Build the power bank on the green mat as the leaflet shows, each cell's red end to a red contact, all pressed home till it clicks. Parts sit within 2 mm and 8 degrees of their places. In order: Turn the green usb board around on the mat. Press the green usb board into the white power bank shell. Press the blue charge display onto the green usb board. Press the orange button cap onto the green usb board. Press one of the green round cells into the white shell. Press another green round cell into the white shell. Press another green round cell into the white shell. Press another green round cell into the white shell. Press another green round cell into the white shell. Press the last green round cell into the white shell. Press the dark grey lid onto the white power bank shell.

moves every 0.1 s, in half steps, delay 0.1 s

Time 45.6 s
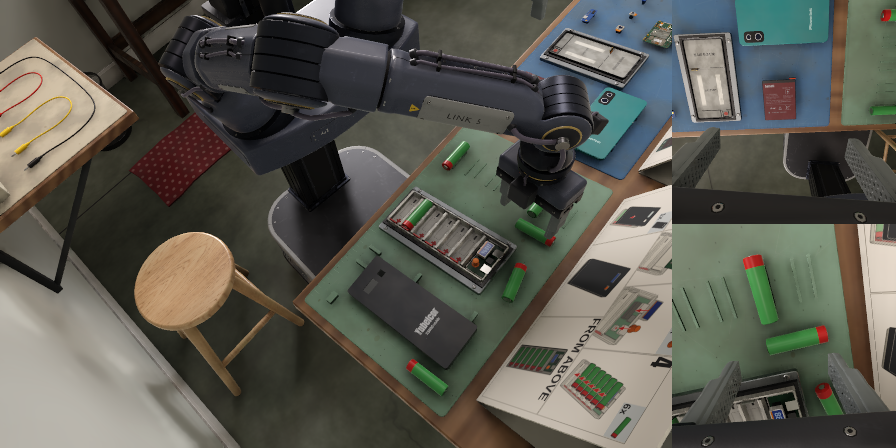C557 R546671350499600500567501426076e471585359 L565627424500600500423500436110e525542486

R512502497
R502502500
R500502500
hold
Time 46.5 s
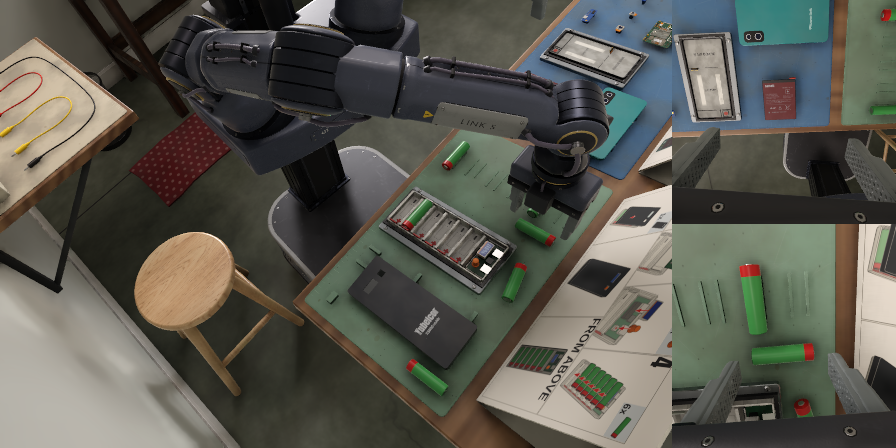C557 R548673349500600500574500433076e474590360 L565627424500600500423500436110e525542486

R496534499500498498500
R496530499
R496516499
hold
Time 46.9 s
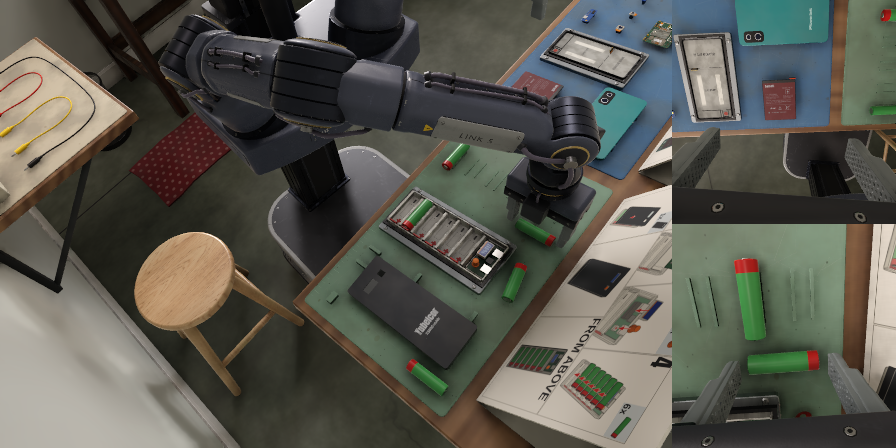C557 R548679349500600500575500433076e474593358 L565627424500600500423500436110e525542486

R498502500
R498498500500500500477
R498498500
hold
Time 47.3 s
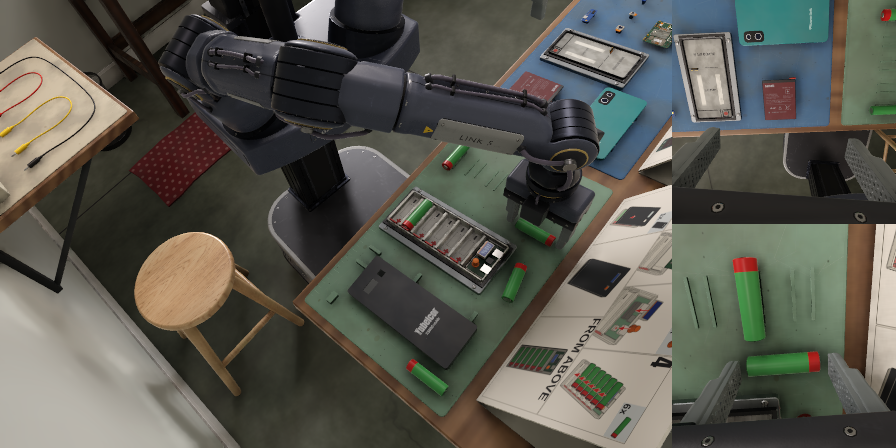C557 R548680349500600500575500433076e474594358 L565627424500600500423500436110e525542486

hold
hold
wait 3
R498486500
R496472501500502500500
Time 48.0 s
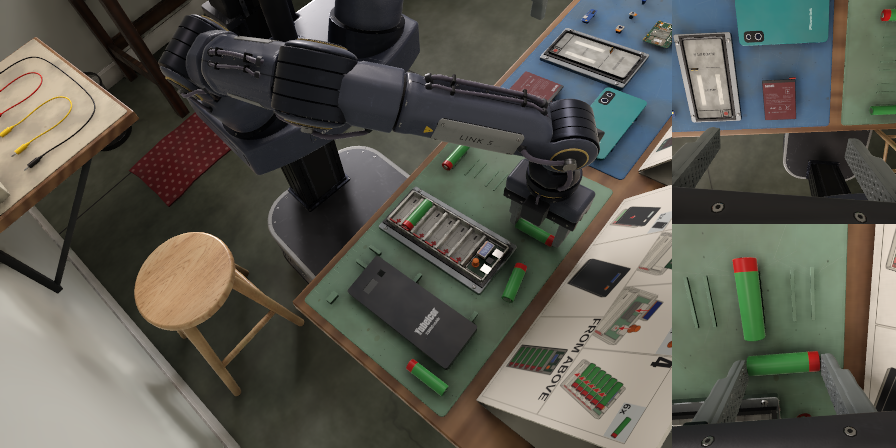C557 R548680349500600500575500433064e475593358 L565627424500600500423500436110e525542486

R494456501500506500500
R486448503500514500500
R464460506500542500500
R438484508500570500500
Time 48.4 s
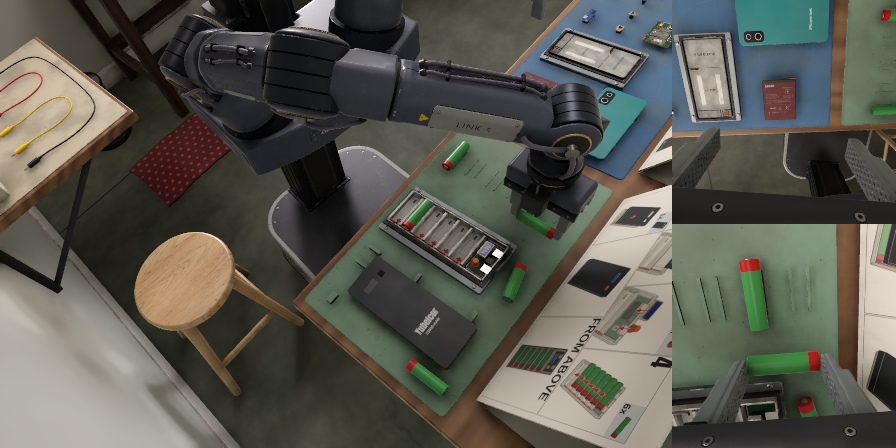C557 R547672349500600500571500430064e472588359 L565627424500600500423500436110e525542486

R420496507500590500500
R414498509500600500500
R412498509500604500500
R412498509500606500500e449446511
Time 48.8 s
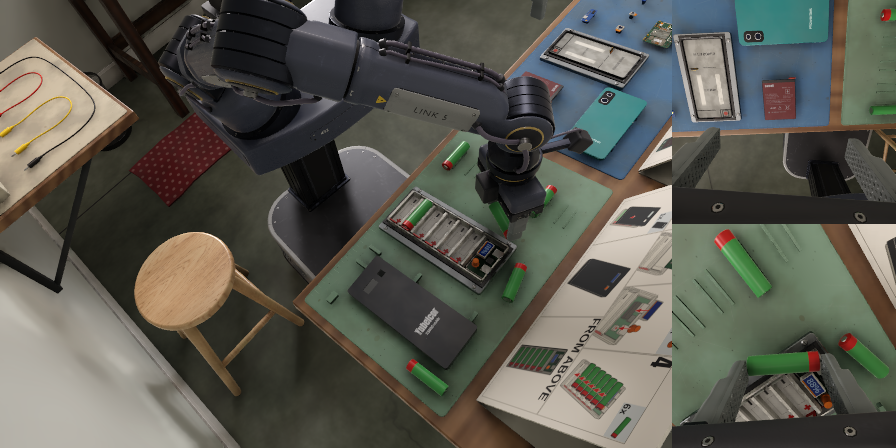C557 R532670351500600499518499402064e462575359 L565627424500600500423500436110e525542486

R416498508502600500500
R420500507502594502500
R444500506500566502500
R470502505500536500500
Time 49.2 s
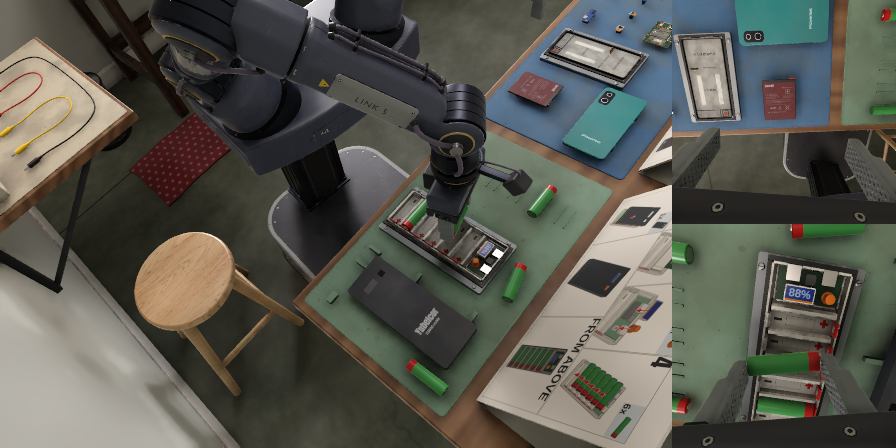C557 R514670352500600500446500416064e452564362 L565627424500600500423500436110e525542486

R486504503500516500500
R494504501
hold
hold
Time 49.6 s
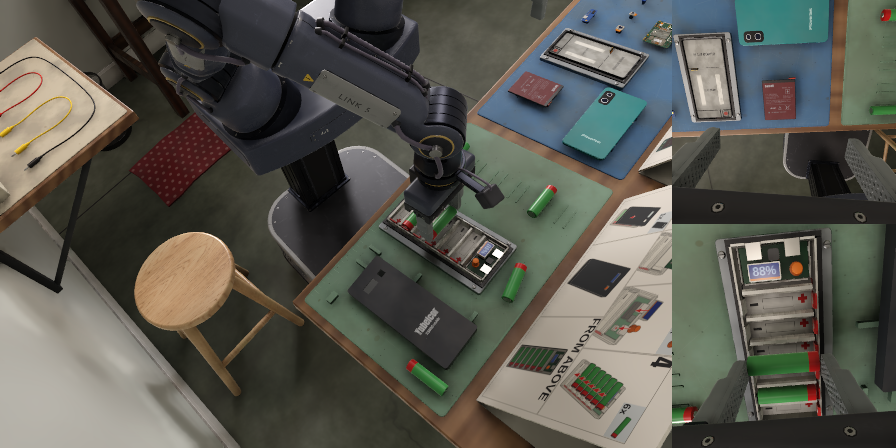C557 R510671353500600500432500427064e450562363 L565627424500600500423500436110e525542486

R498500500
hold
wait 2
R498504502
R500510502
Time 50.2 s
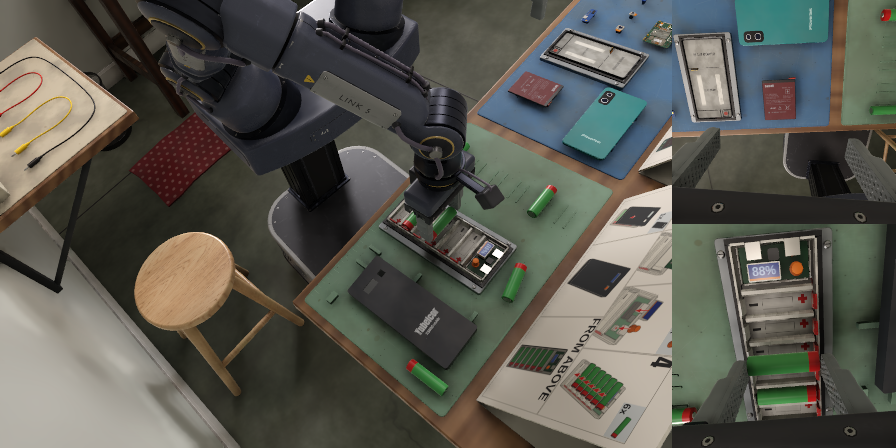C557 R510671353500600500432500426064e451562363 L565627424500600500423500436110e525542486

R500516502
R498518500
R498516500
R498516500
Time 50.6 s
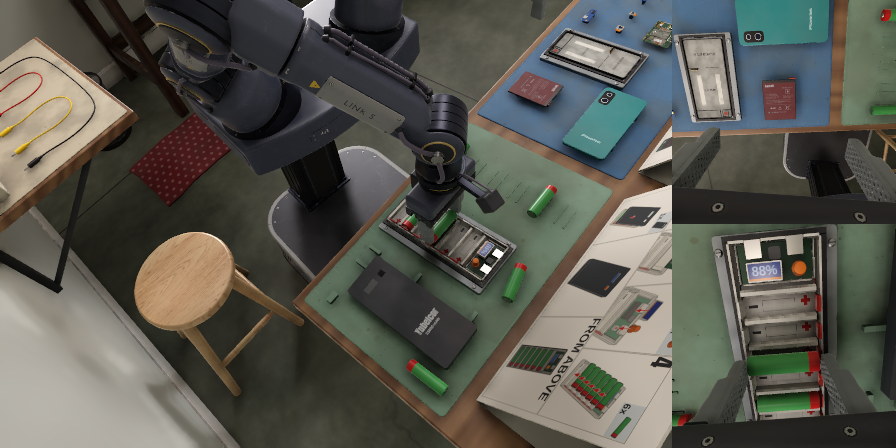C557 R510674353500600500432500426064e452564363 L565627424500600500423500436110e525542486

R498516502
R498518500
R498516500
R498512500
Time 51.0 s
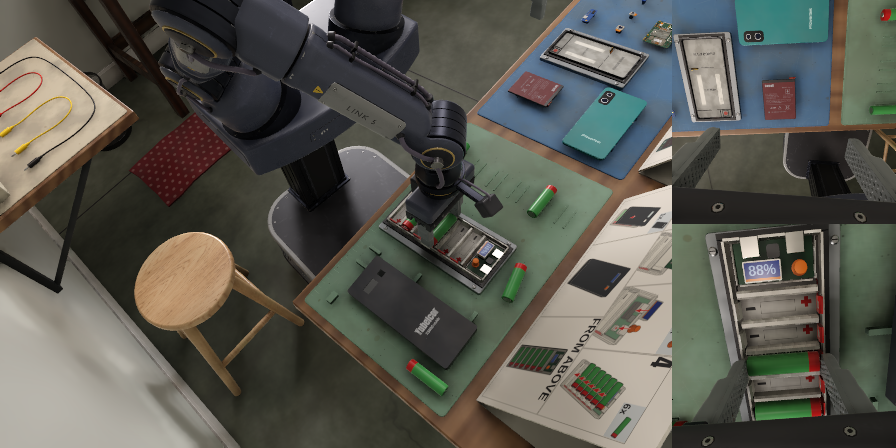C557 R510677353500600500432500426064e453565362 L565627424500600500423500436110e525542486

R498514500
R498512500
R498506500
R498500502
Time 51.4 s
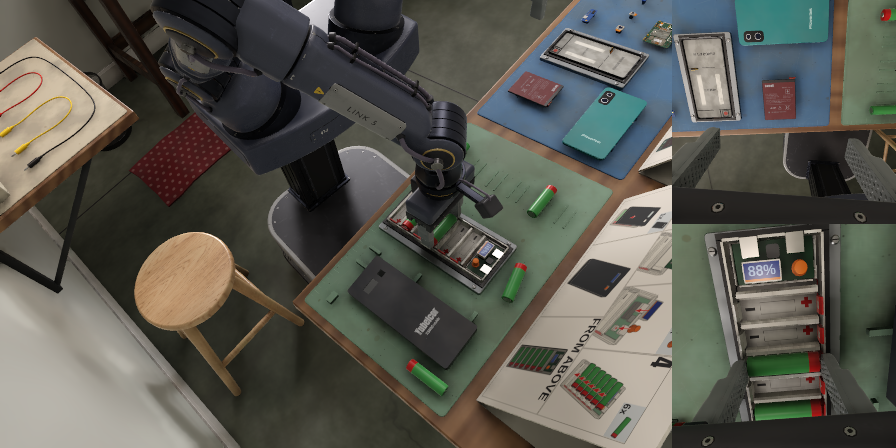C557 R510677353500600500432500426064e454565362 L565628424500600500423500436110e525542486

hold
hold
R498500500500498500512
hold
hold
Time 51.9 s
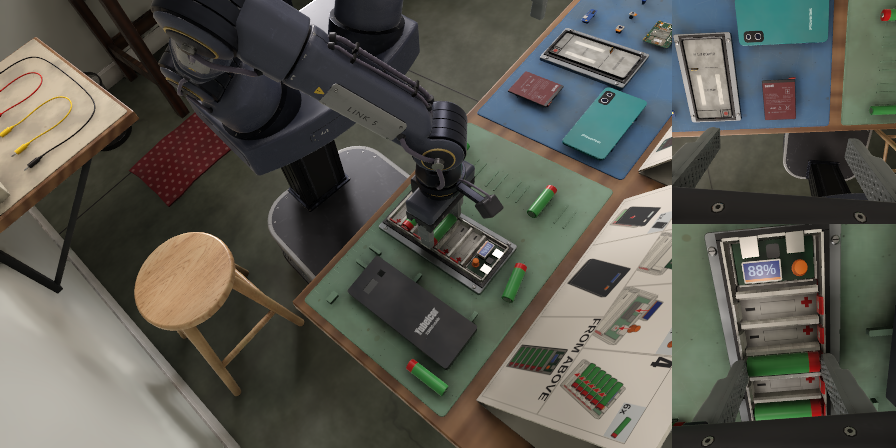C557 R510677353500600500433500426064e454565362 L565627424500600500423500436110e525542486

hold
hold
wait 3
R498488502
R499478504
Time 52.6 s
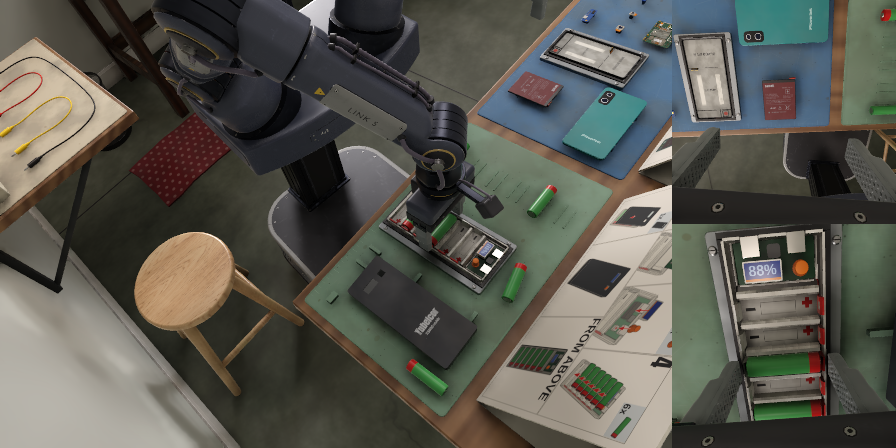C557 R510677353500600500433500426076e454565362 L565627424500600500423500436110e525542486

R501470512
R506468525
R515476558
R524490591500498500500
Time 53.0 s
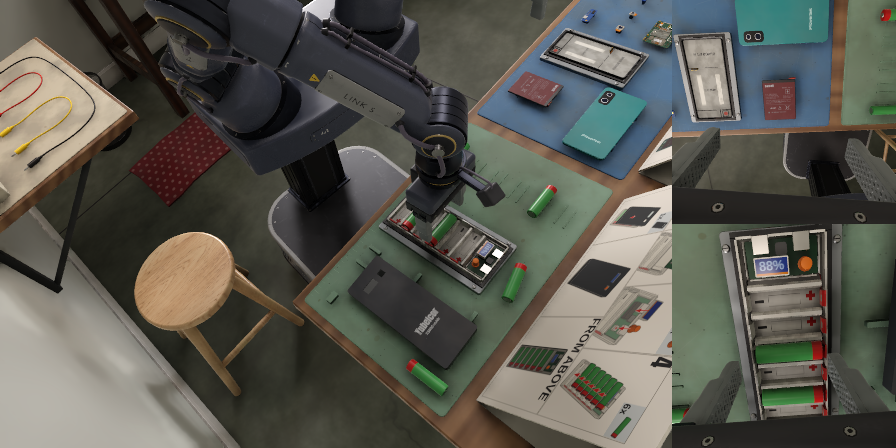C557 R511672355500600500433500426076e452562364 L565627424500600500423500436110e525542486

R529498612
R530500618500498500500
R527500615500498500500
R525500603500498500500
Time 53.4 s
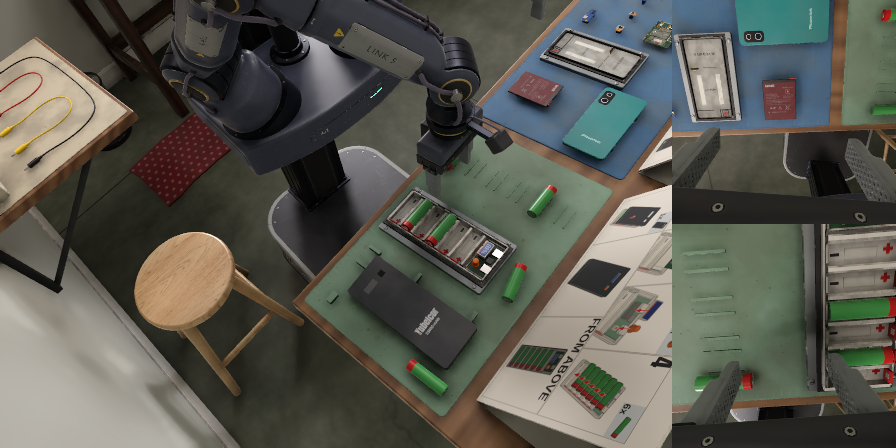C557 R517671377500600500434499425076e459559374 L565627424500600500423500436110e525542486

R518502574e526504527
R509502541502498498500e516506509
R501504516
R499504504
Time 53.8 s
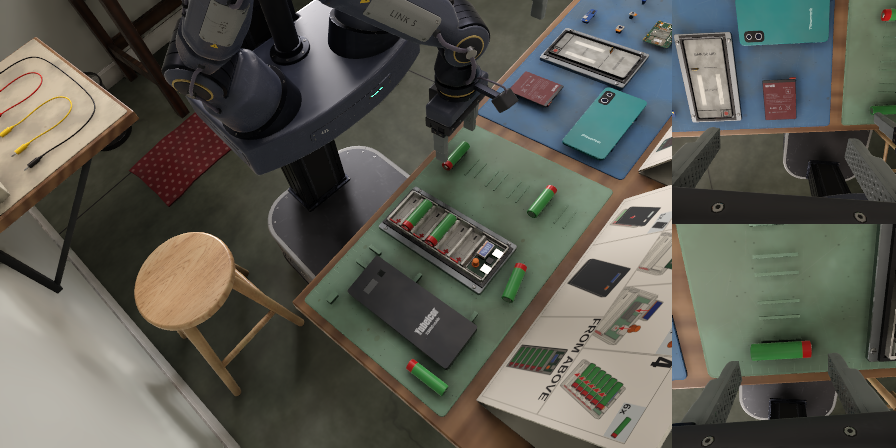C557 R521671394500600500435499424076e465559381 L566627424500600500423500436110e525542486

R498504500500500500500
R498500498
hold
hold
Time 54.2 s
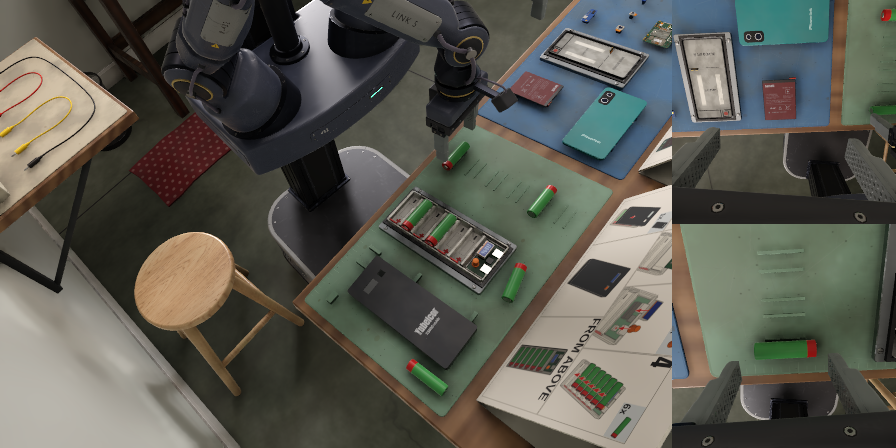C557 R521672394500600500435500424076e466560381 L565627424500600500423500436110e525542486

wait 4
R498500498
hold
hold
R498498500
R498500500
R498506500500504500500
R498518498
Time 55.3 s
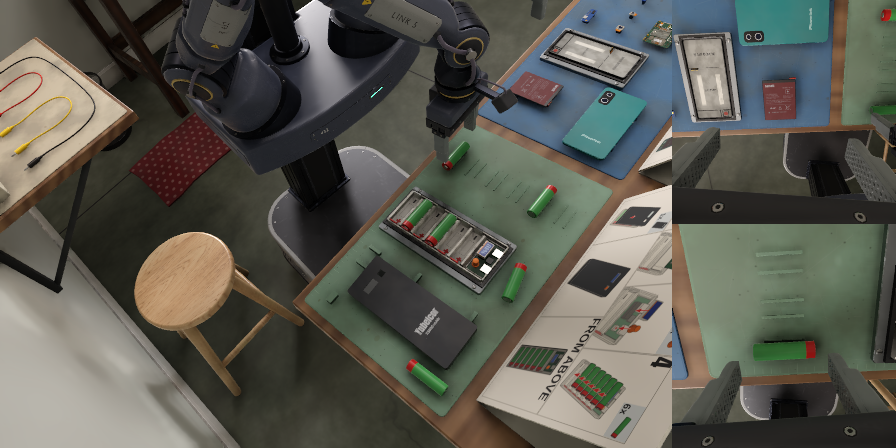C557 R521672394500600500435500424076e466560381 L565627424500600500423500436110e525542486

R496530499500504500500
R496534499500504500500
R498524500
R498512500
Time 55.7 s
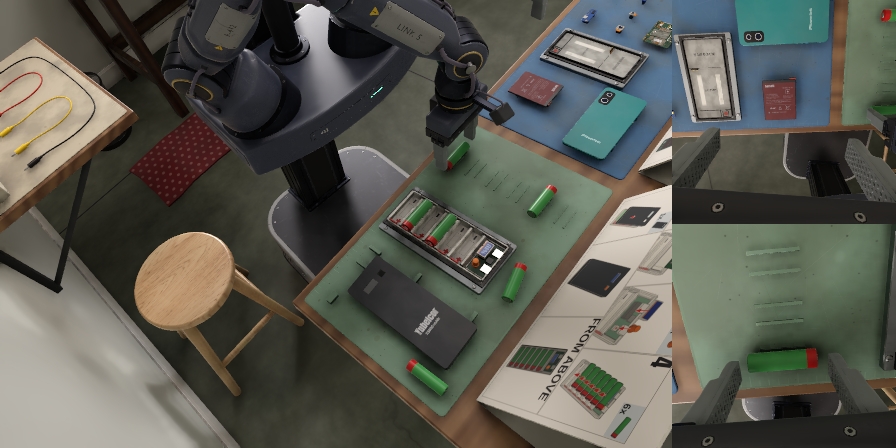C557 R521679393500600500432500426076e469562381 L565627424500600500423500436110e525542486

hold
hold
R498498500500500500477
hold
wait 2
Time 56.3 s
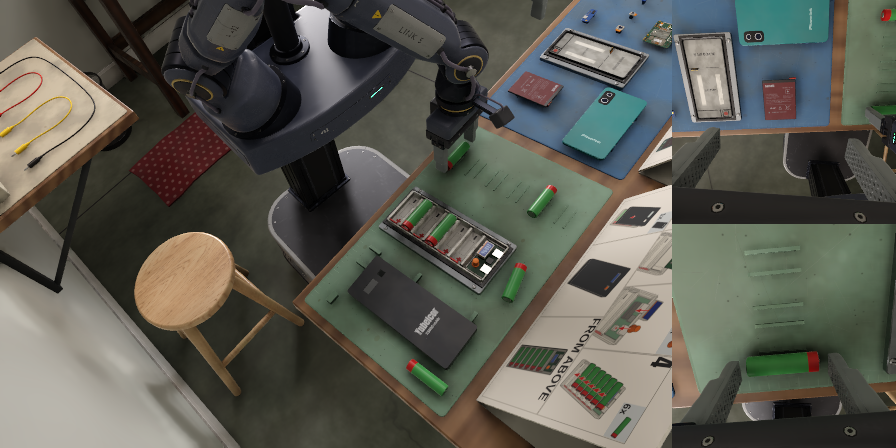C557 R521679394500600500432500426076e470563381 L565627424500600500423500436110e525542486

hold
hold
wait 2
R498488500
R496474501
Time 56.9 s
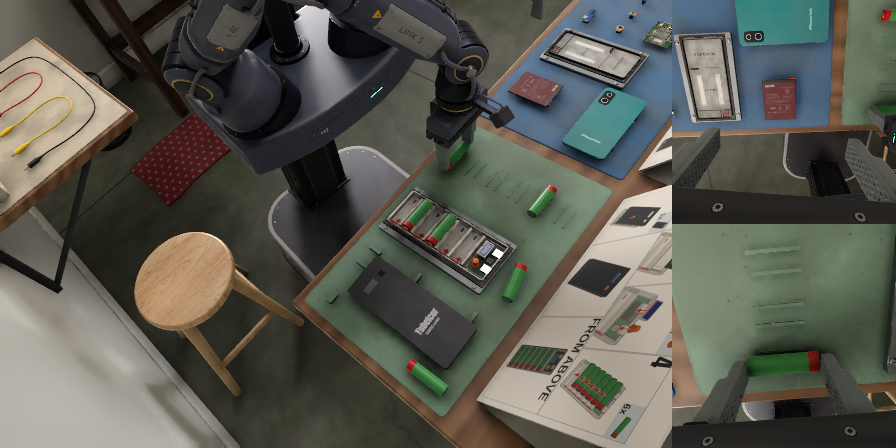C557 R521679394499600500432500426064e470563381 L565627424500600500423500436110e525542486

R495458497
R488450490
R468462468
R447482444
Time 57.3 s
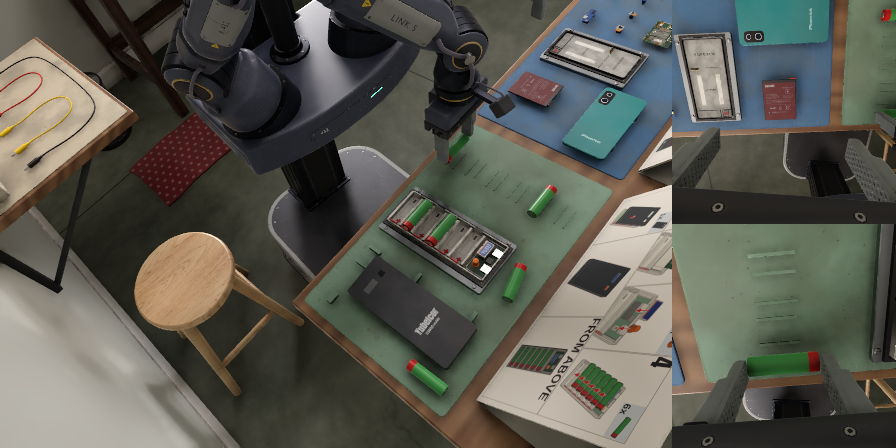C557 R520672393500600500432500426064e465559381 L565627424500600500423500436110e525542486

R430494423
R422498415
R422500417
R428500424
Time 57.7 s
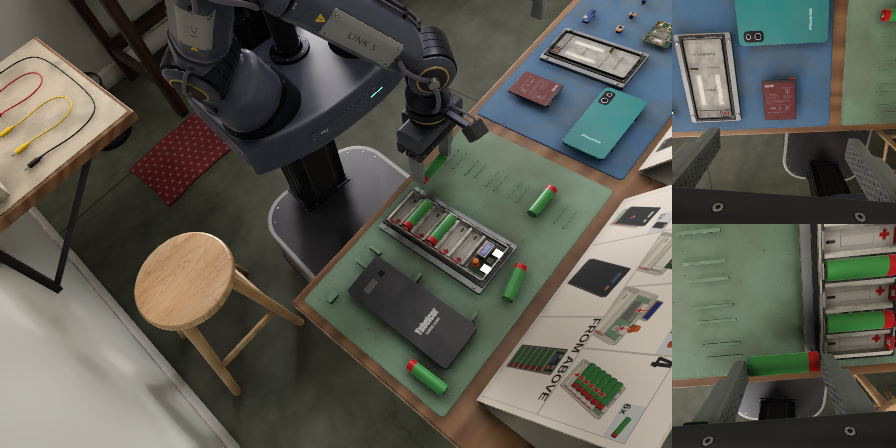C557 R507670378500600500432500426064e452555374 L565627424500600500423500436110e525542486

R450500450
R474502473
R490504490
R495506497
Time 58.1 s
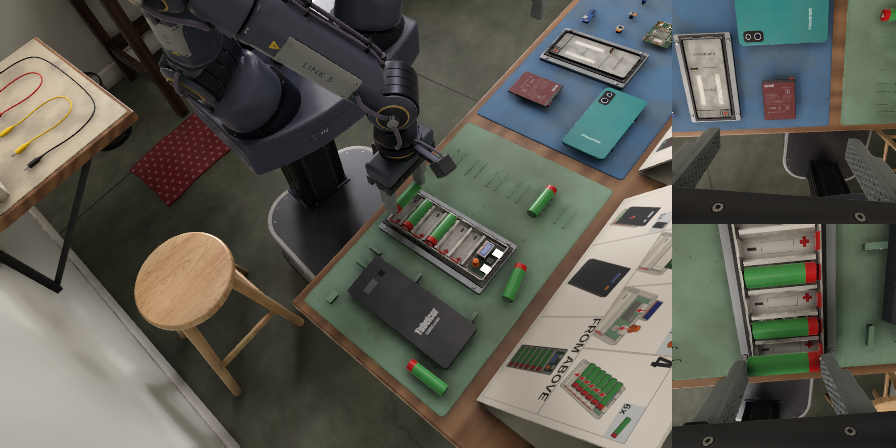C557 R496670366500600500432500426064e443554370 L565627424500600500423500436110e525542486

hold
hold
R500498502
hold
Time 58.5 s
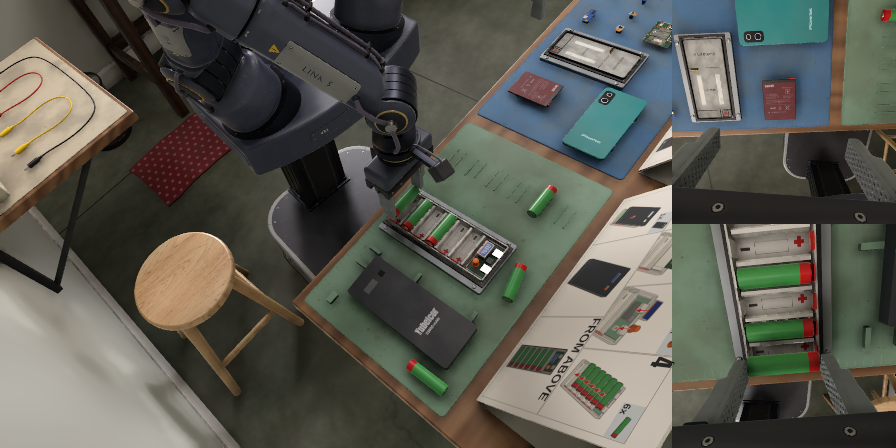C557 R496671366499600500432500426064e444554369 L565627424500600500423500436110e525542486

hold
hold
R498504500
R498512500
R498516500
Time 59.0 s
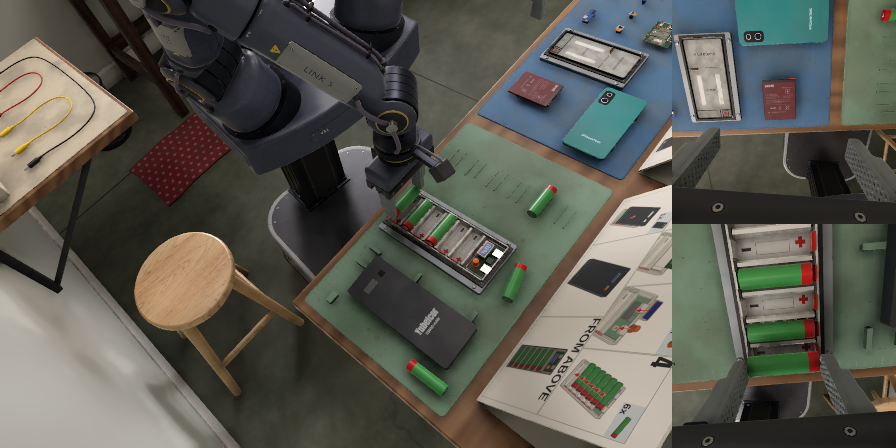C557 R496672366500600500432500426064e444554369 L565627424500600500423500436110e525542486

R498518500
R498518500
R498516500
R498514500
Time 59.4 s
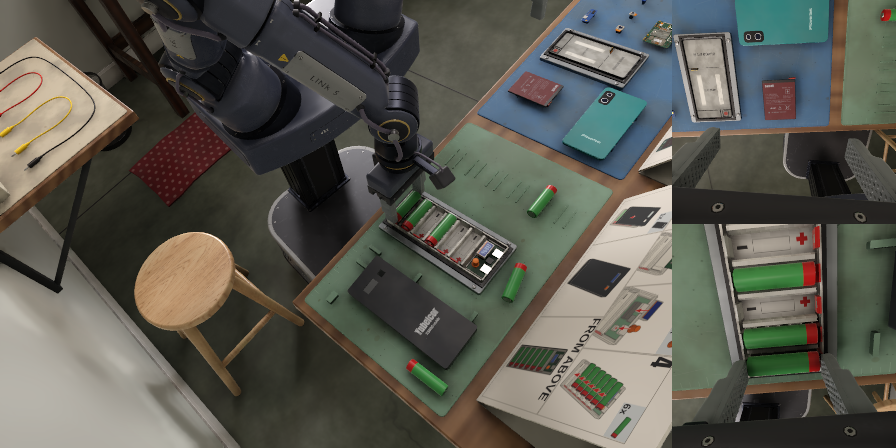C557 R496676366499600500432500426064e447556368 L565627424500600500423500436110e525542486

R498518500
R500516500
R500512500
hold
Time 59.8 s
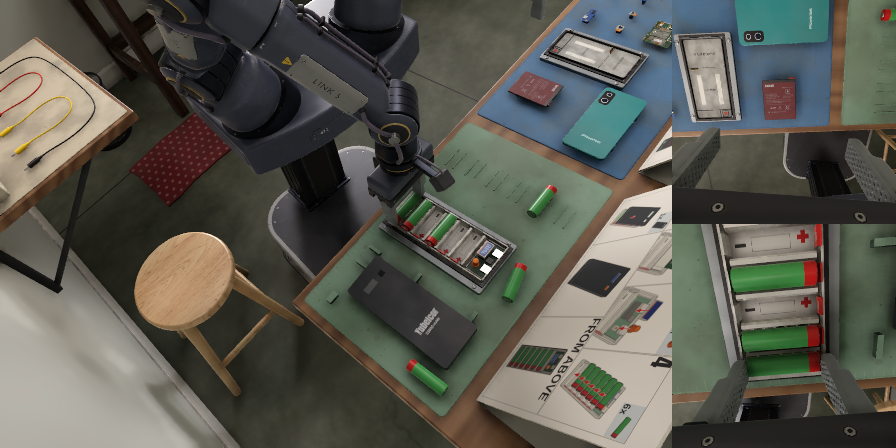C557 R496677366499600500432500426064e448557368 L565627424500600500423500436110e525542486

hold
R498506500e498506492
R498500500
hold
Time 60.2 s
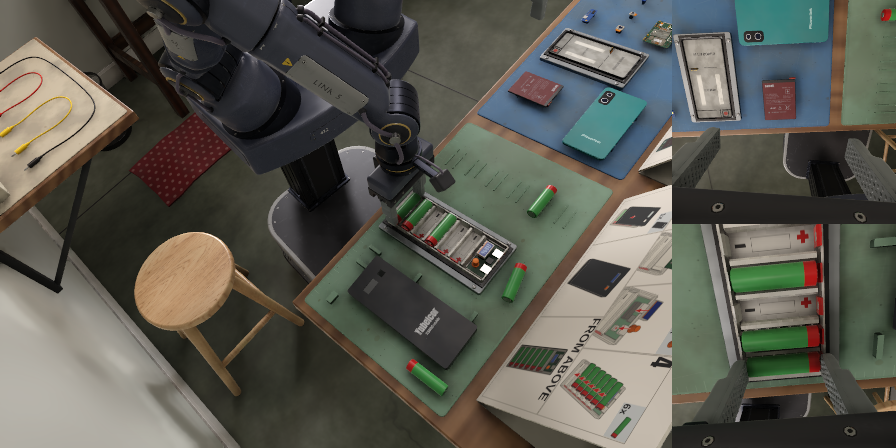C557 R496677366499600500432499426064e448557367 L565628424500600500423500436110e525542486

hold
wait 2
R498500500500500498512
hold
hold
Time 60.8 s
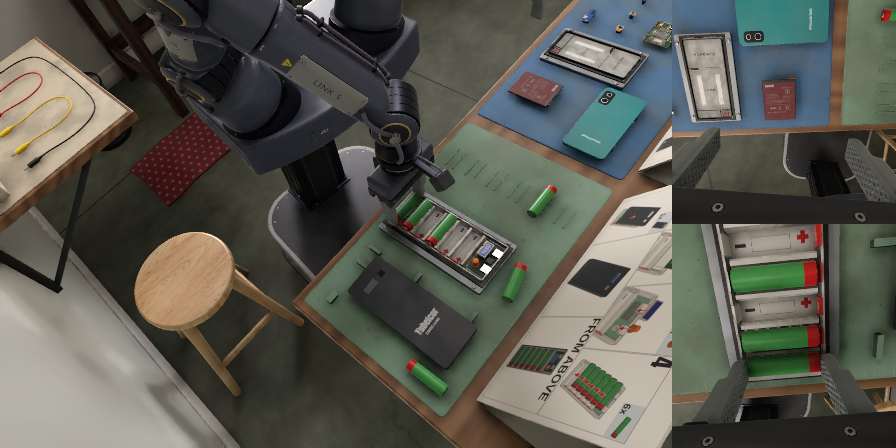C557 R496677366500600500432500426064e447557367 L565627424500600500423500436110e525542486

hold
hold
hold
R500488502
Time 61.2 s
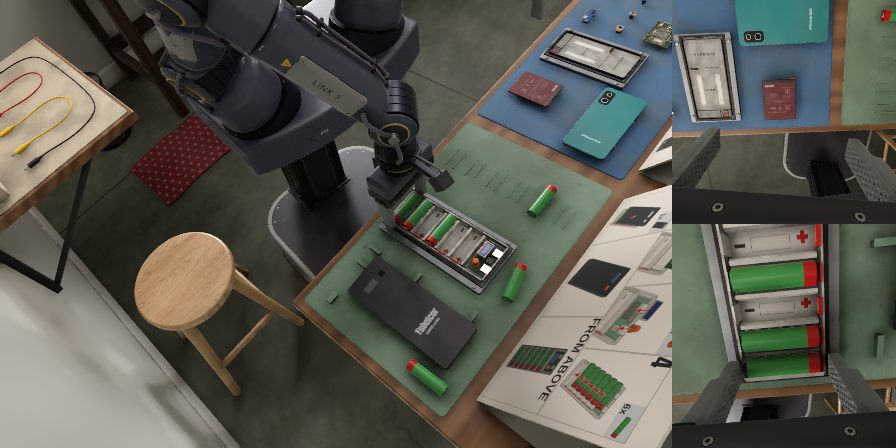C557 R496677366500600500432500426076e447557367 L565627424500600500423500436110e525542486

R500478500
R507468494500498500500
R515468484
R540478458500494500500
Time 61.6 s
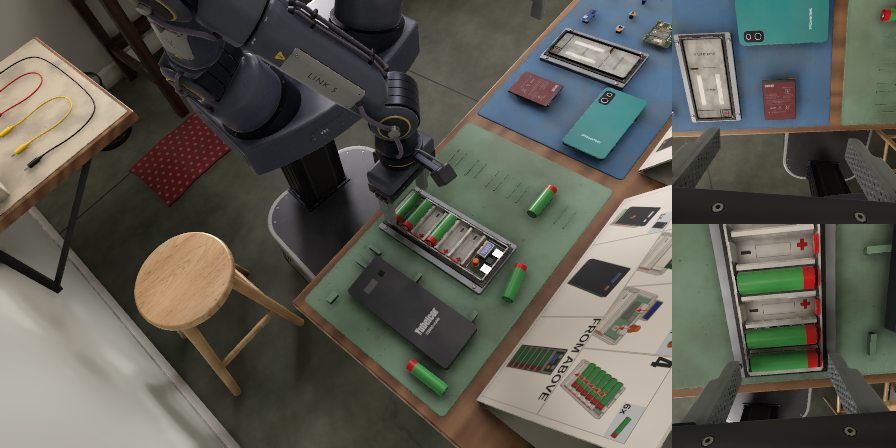C557 R497672365500600500433500426076e445555368 L565627424500600500423500436110e525542486

R564492437500492500500
R579498423500490500500
R584500418500488500500
R586500416500488500500
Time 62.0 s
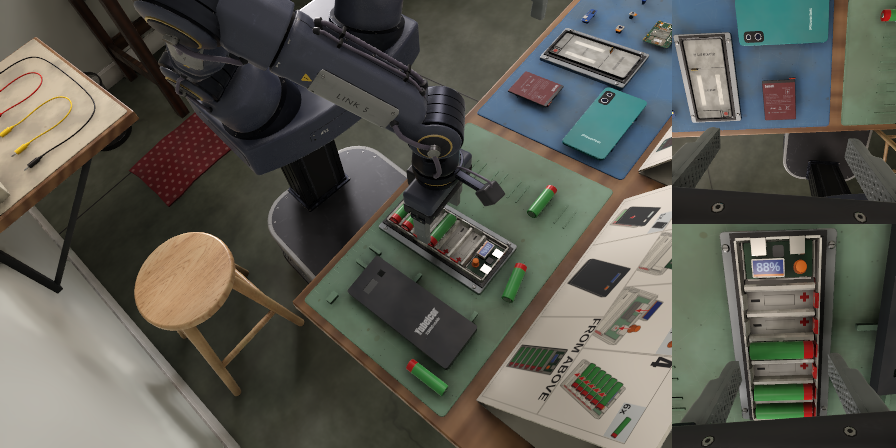C557 R512671351500600500438500422076e450561363 L565627424500600500423500436110e525542486

R584500416500488500500
R580498419500488498500
R572498429500490498500
R550500450498494498500
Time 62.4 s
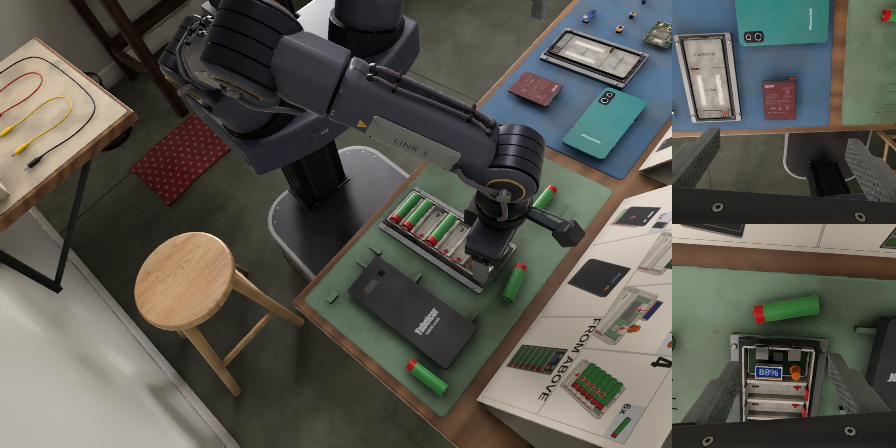C557 R530671333499600501445500416076e462577357 L565627424500600500423500436110e525542486

R527504474
R510504490
R502504498
R500502500
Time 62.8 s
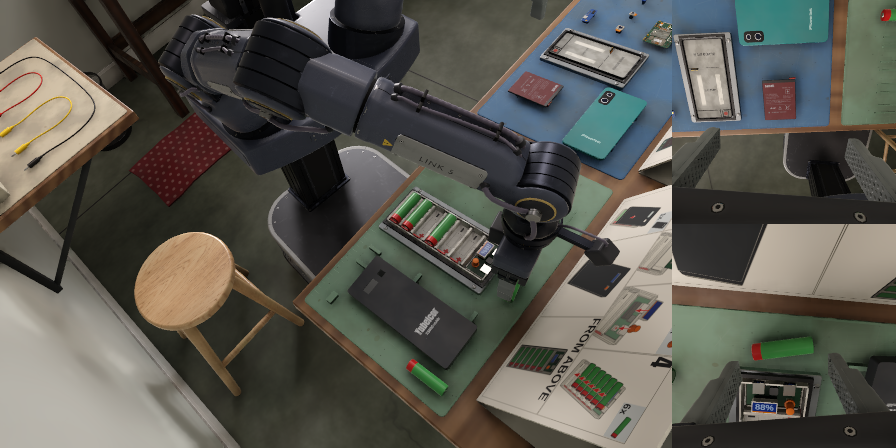C557 R535672328500600500447500415076e468585356 L565627424500600500423500436110e525542486

hold
hold
hold
R498504502500496500500
R498512502500494500500
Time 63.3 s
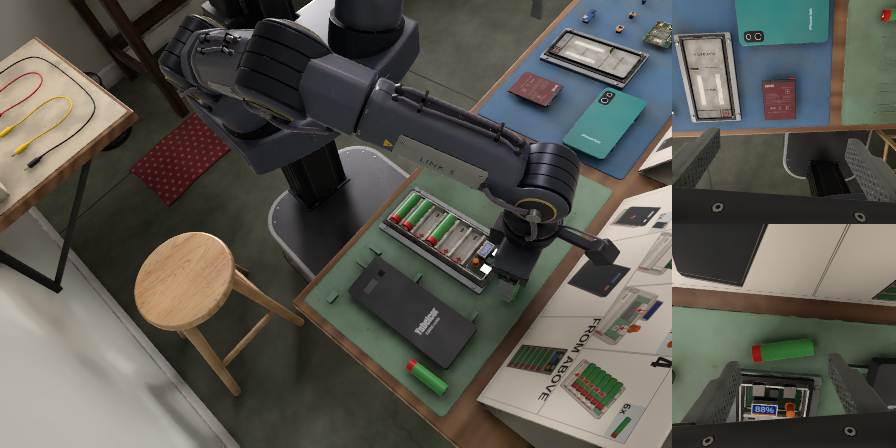C557 R535672328500600500447500415076e468585356 L565627424500600500423500436110e525542486

R500524502500494500500
R500532500
R498528500500498498500
R496518501
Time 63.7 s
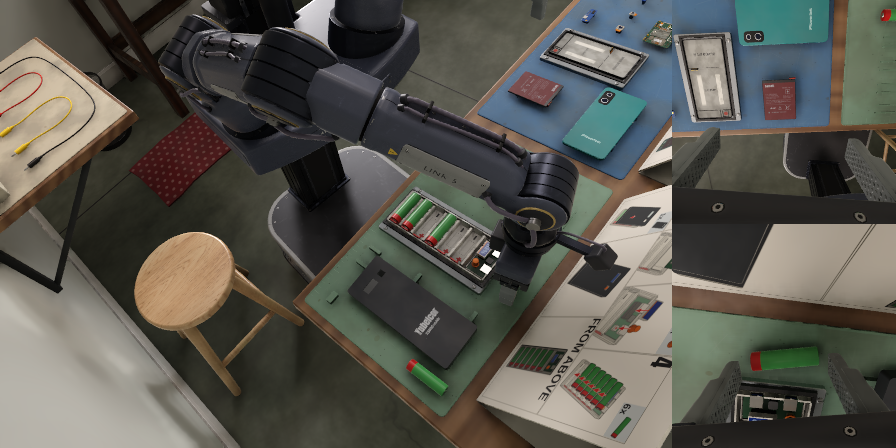C557 R536678328500600500450500414076e469588356 L565627424500600500423500436110e525542486

R498506500
R498502500
hold
R498498500500500500477
hold
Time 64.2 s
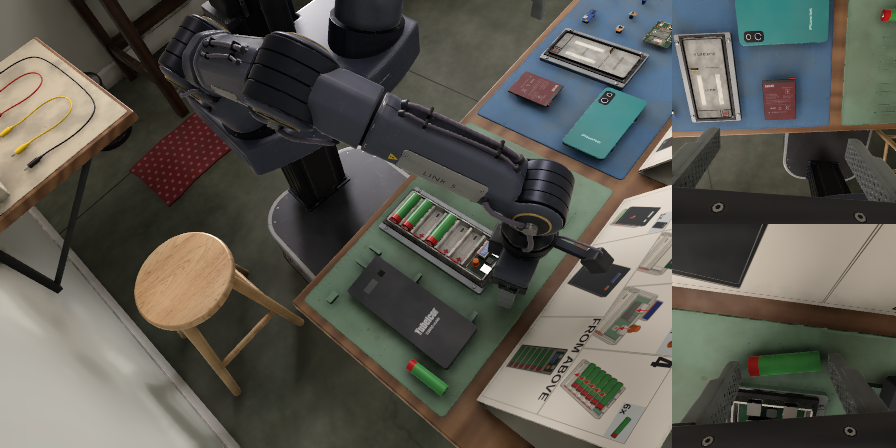C557 R536680328500600500450500413076e469589355 L565627424500600500423500436110e525542486

hold
hold
hold
hold
R498488500
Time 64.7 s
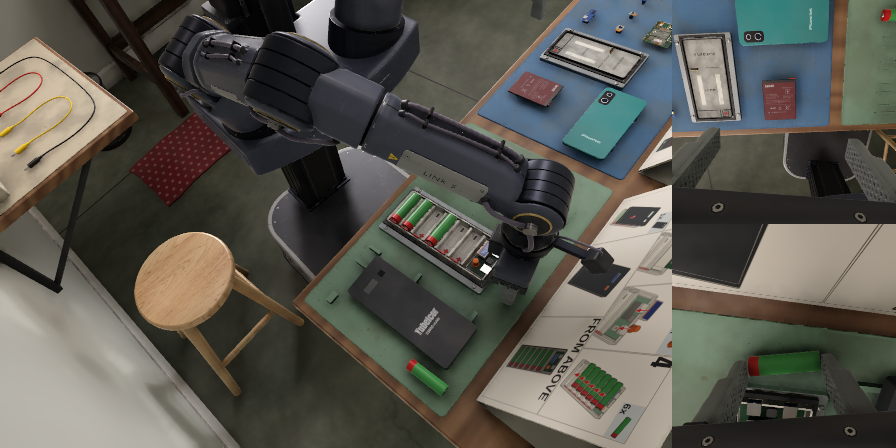C557 R536679328500600500450500413064e469589356 L565627424500600500423500436110e525542486

R498474500
R497456503500496500500
R495448505500488500500
R492460508500466500500e485486495
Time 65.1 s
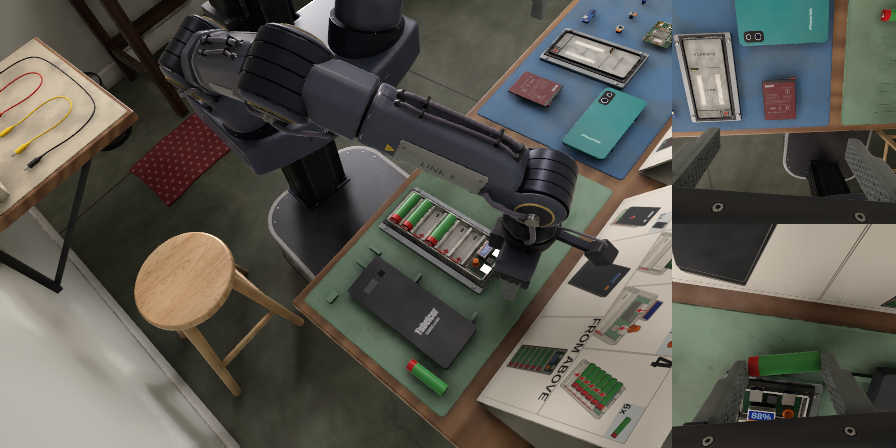C557 R536673328500600500452500412064e468586356 L565627424500600500423500436110e525542486

R487484513500440500500
R481496516500418500500
R480498519500406500500
R478498519500400500500
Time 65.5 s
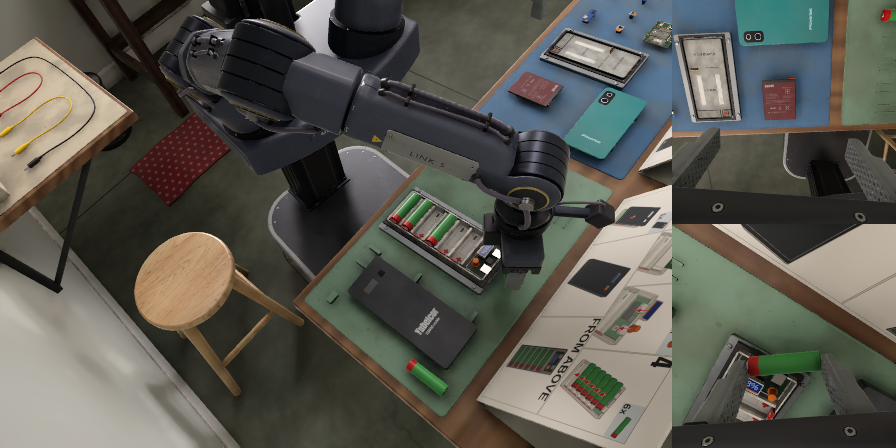C557 R533670331500600500499500400064e464583355 L565627424500600500423500436110e525542486

R478498521500400502500
R480498521500402502500
R480498521500400500500
R478498521502400500500
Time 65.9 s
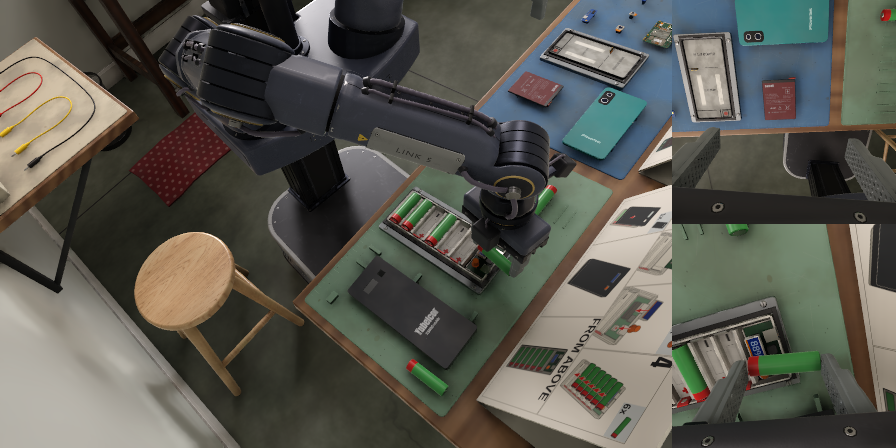C557 R529670335500600500566500425064e459581352 L565627424500600500423500436110e525542486

R478498521502400500500e473504479
R480498519500402500500e473508479
R480500519500400500500
R478500521500402500500
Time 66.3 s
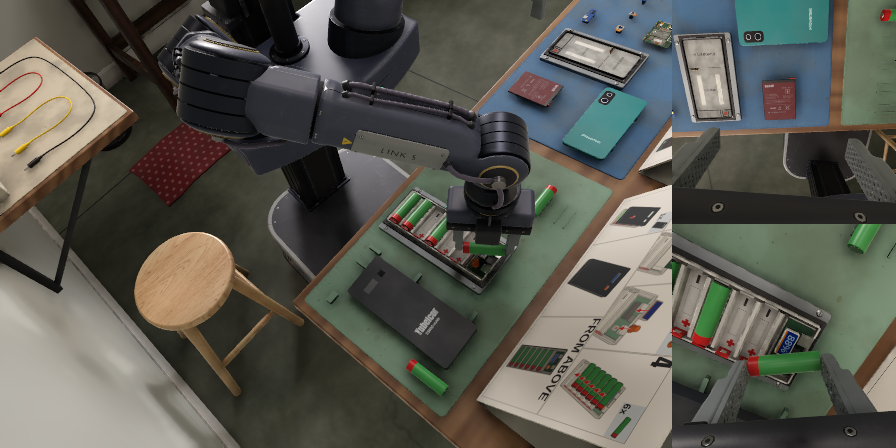C557 R524670339500600500600500491064e453581348 L565628424500600500423500436110e525542486

R480498521500404500500
R480498521500406500500
R481498516502414500500
R487500513502440500500
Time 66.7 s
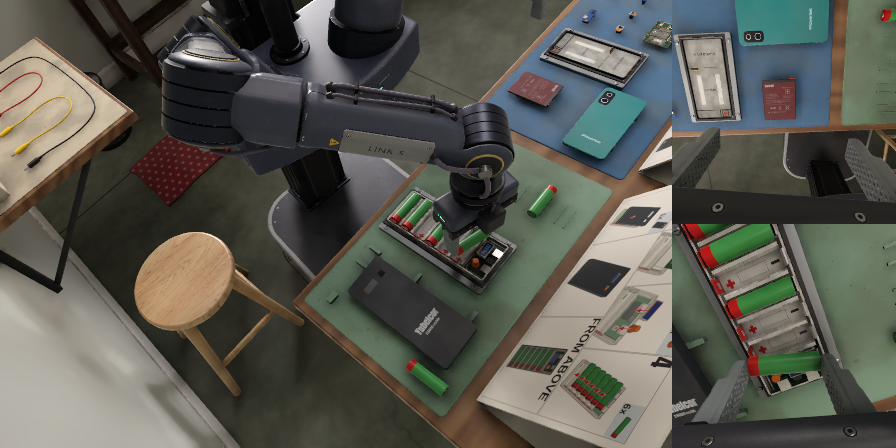C557 R521670343500600500582500557064e448582346 L565627424500600500423500436110e525542486

R493504508500470500500
R497506503500488500500
R498504500
R498502500
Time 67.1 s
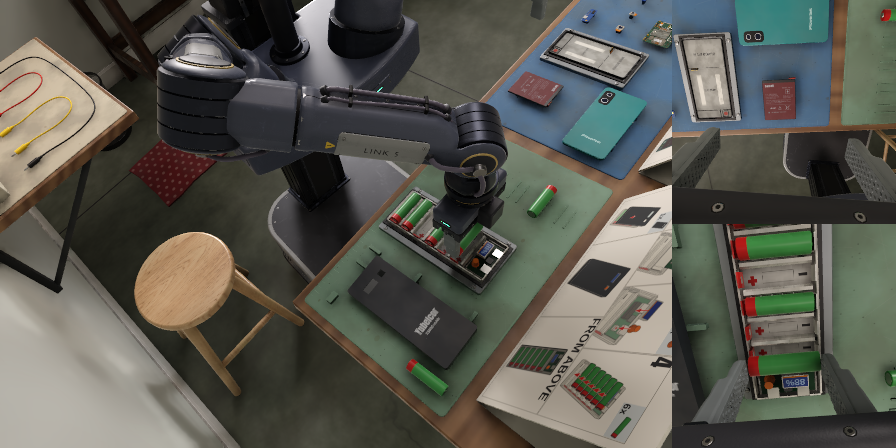C557 R519671344500600500567500574064e446583345 L565627424500600500423500436110e525542486

hold
hold
hold
R498504500
R498510500
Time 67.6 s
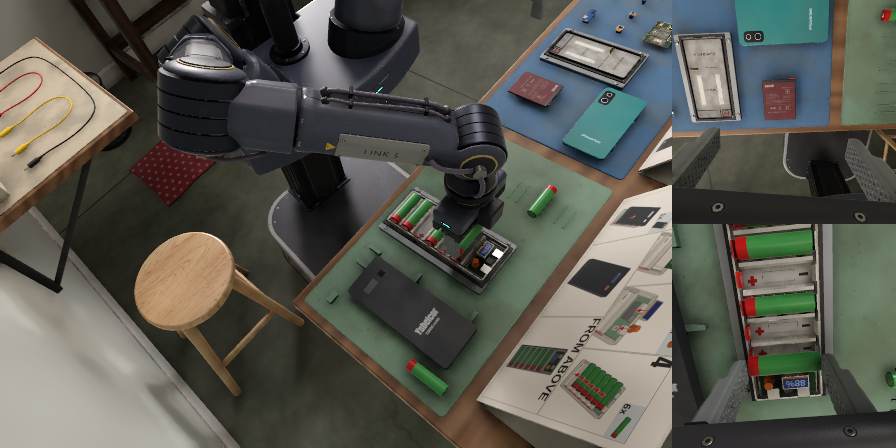C557 R519671344500600500568500574064e447583345 L565627424500600500423500436110e525542486

R498516500
R498518502
R498518502
R500516502
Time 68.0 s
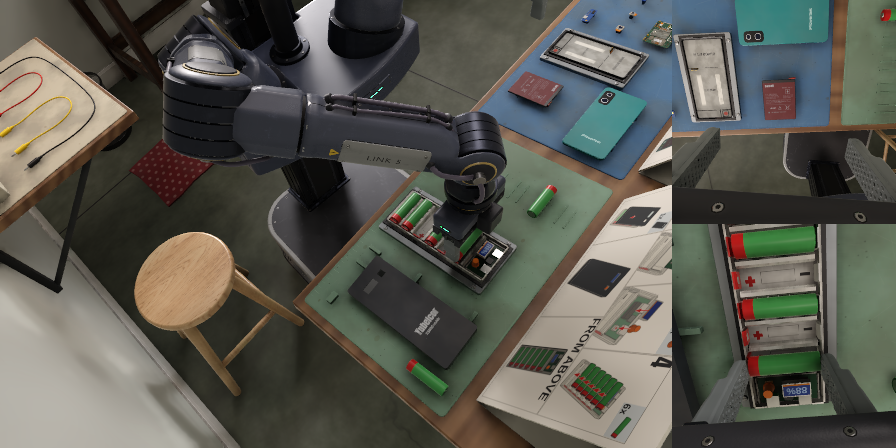C557 R519675344500600500568500574064e447584344 L565627424500600500423500436110e525542486

R498514500
R498516500
R498518500
R498514500
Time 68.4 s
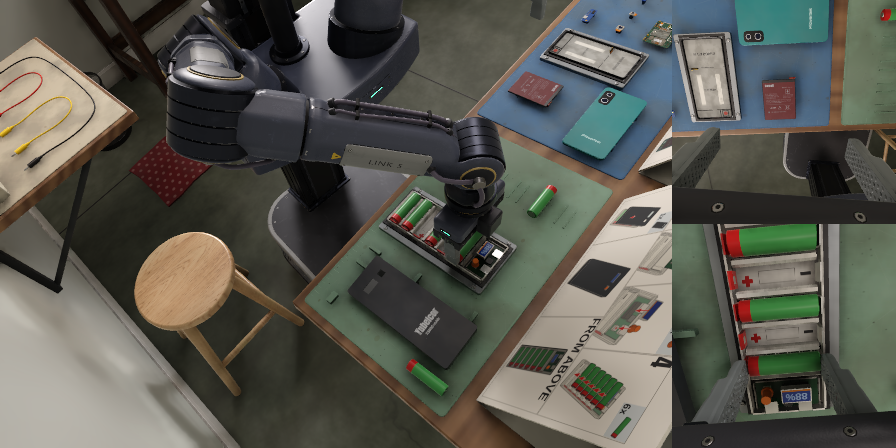C557 R519677344500600500568500574064e448586344 L565627424500600500423500436110e525542486

hold
hold
R498506500
R498500500
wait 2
